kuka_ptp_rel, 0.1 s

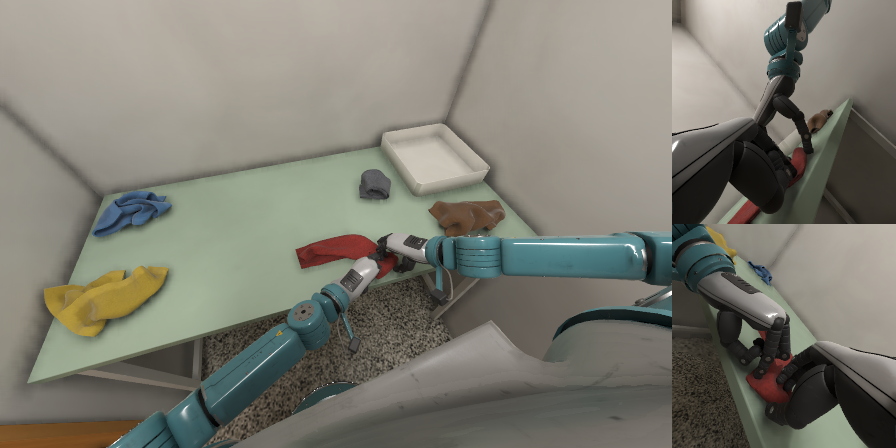R joints 3 76 -41 131 5 -34 58, 362 -265 822, 16 7 -99, 90 40 17, 29, tips 15 25 124, 21 69 125, 4 69 126. L joints 28 3 -74 82 -41 -8 62, 358 -227 817, 32 -63 -71, -31 63 -71, 0, tips 21 -44 80, 19 -40 121, 6 -44 75. Torso joints 308. Base. Head -22 52. Camera 137 -28 1356, 57 -23 -79, -38 -93 0

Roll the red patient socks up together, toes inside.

R: PTP_REL {A1 -0.01, A2 -0.07, A3 -0.02, A4 -0.11, A5 -0.03, A6 0.07, A7 -0.03}
R: GRIP(28.8)
